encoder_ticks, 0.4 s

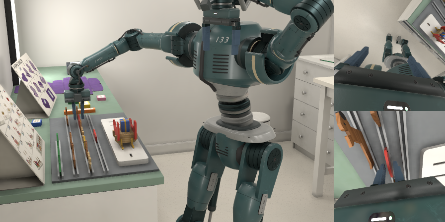R joints 89 91 -114 78 -84 66 100, 327 -622 56, 0 1 -100, -91 41 0, 22. L joints 136 49 -82 125 -39 104 -95, 237 166 431, 0 0 -100, 0 -100 0, 110. Torso joints 476. Base. Camera 1205 1122 620, -60 -75 -27, -78 62 -1
3065,3082,755,2940,1087,2803,3189,22,3591,2608,1118,3472,1600,3235,970,110,476,0,0,2048

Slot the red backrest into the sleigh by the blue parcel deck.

3065,3081,755,2940,1087,2803,3189,0,3591,2608,1118,3472,1600,3236,970,110,476,0,0,2048
